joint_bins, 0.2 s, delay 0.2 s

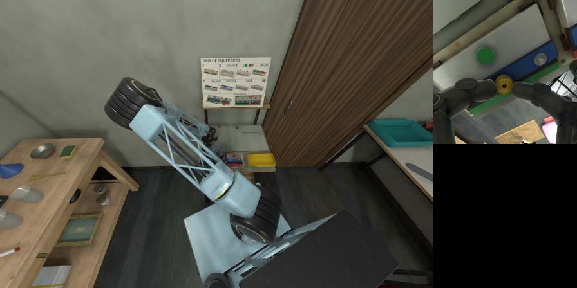R joints -37 57 -47 126 70 38 85, 535 -45 48, -10 -5 -99, -84 -52 11, 17, tips 0 -22 158, 30 95 176, 0 19 161, -30 94 176. Torso joints 611. Camera 9 171 937, 57 -27 -78, -43 -90 0

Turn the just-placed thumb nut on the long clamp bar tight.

128 128 128 128 128 128 128 41 128 127 128 128 137 123 128 129 128 128 137 123 128
